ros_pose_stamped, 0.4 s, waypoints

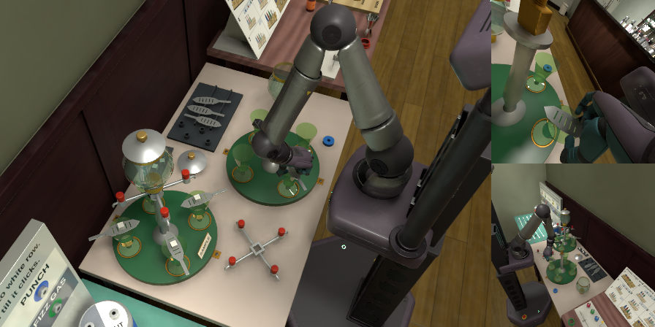R 298 -12 139, 0 0 -100, -62 -78 0, 26, tips 16 18 106, 16 75 108, 6 43 73, -10 41 62, -22 40 57. Base. Camera 70 818 1335, 25 -53 -81, -89 -45 2
pose: {position: {x: 0.2977, y: -0.0118, z: 0.1393}, orientation: {x: 0.944, y: -0.329, z: -0.001, w: 0.002}}
gripper: {position: 0.0256}
thumb: {thumb_x: 0.0165, thumb_y: 0.0184, thumb_z: 0.1065}
index: {index_x: 0.0162, index_y: 0.0748, index_z: 0.1081}
middle: {middle_x: 0.0063, middle_y: 0.0434, middle_z: 0.0731}
ring: {ring_x: -0.0103, ring_y: 0.0406, ring_z: 0.0623}
little: {little_x: -0.0218, little_y: 0.0398, little_z: 0.0571}
base: {forward: 0.0000, left: 0.0000, turn_left: 0.000}

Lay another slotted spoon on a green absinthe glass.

pose: {position: {x: 0.2976, y: -0.0120, z: 0.1684}, orientation: {x: 0.944, y: -0.329, z: -0.001, w: 0.001}}
gripper: {position: 0.0258}
thumb: {thumb_x: 0.0167, thumb_y: 0.0183, thumb_z: 0.1069}
index: {index_x: 0.0161, index_y: 0.0748, index_z: 0.1080}
middle: {middle_x: 0.0063, middle_y: 0.0435, middle_z: 0.0738}
ring: {ring_x: -0.0102, ring_y: 0.0406, ring_z: 0.0656}
little: {little_x: -0.0211, little_y: 0.0389, little_z: 0.0586}
base: {forward: 0.0001, left: 0.0000, turn_left: 0.000}
